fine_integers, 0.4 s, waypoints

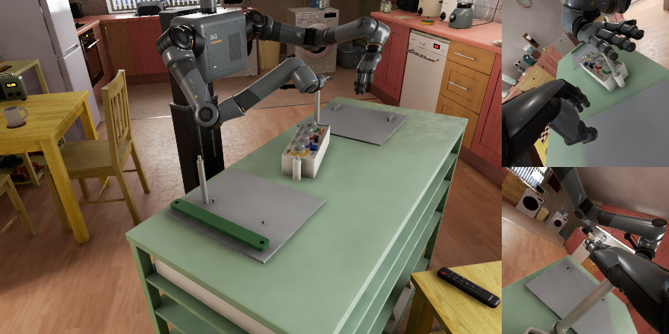R 469 124 1032, -9 46 -89, -20 86 46, 28, tips 58 103 74, 33 143 96, 6 153 102, -22 144 97. L 593 265 1051, 0 0 -100, -17 98 0, 43, tips 16 -17 124, 26 -76 125, 6 -76 124, -13 -40 66. Base. Camera 1159 -1084 1512, -57 66 -49, 77 63 -5
46890,12416,103178,3403,-29955,-7391,2849,5821,10293,7382,3334,14280,9622,560,15304,10174,-2189,14442,9702,59263,26456,105136,-2747,31292,-1,4279,1623,-1680,12372,2619,-7608,12492,560,-7610,12441,-1308,-3994,6636,0,0,0

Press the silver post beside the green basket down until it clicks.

47071,13020,101464,3323,-29748,-7492,2858,5832,10318,7466,3375,14316,9632,560,15301,10179,-2166,14441,9705,59474,26512,105039,-2760,31321,-20,4312,1634,-1688,12374,2653,-7609,12491,560,-7615,12437,-1331,-4007,6567,-1,0,5
